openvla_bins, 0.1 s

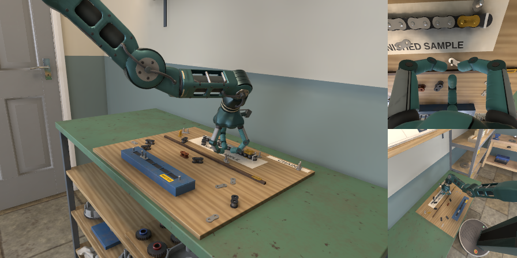R 107 76 867, -3 96 29, 14 29 -94, 24, tips 0 -20 136, 18 10 136, -18 10 136. Base. Camera 368, 3 -95 -30

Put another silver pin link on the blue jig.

128 130 129 129 128 129 35 128 128 128 128 128 128 128 128 128 128 128 128
